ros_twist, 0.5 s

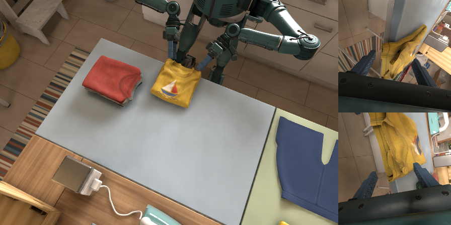R 450 -76 28, 78 35 -51, 55 1 84, 82. L 449 69 28, 78 -35 -52, 55 -1 83, 82. Base. Camera 1072 168 978, -35 -13 -93, -42 91 2

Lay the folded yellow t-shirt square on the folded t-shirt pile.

right_twist: {linear: {x: 0.040, y: -0.001, z: -0.020}, angular: {x: 0.00, y: 0.00, z: 0.00}}
right_gripper: {position: 0.082}
left_twist: {linear: {x: 0.041, y: -0.001, z: -0.020}, angular: {x: 0.00, y: 0.00, z: 0.00}}
left_gripper: {position: 0.082}
cmd_vel: {linear: {x: 0.000, y: 0.000}, angular: {z: 0.000}}
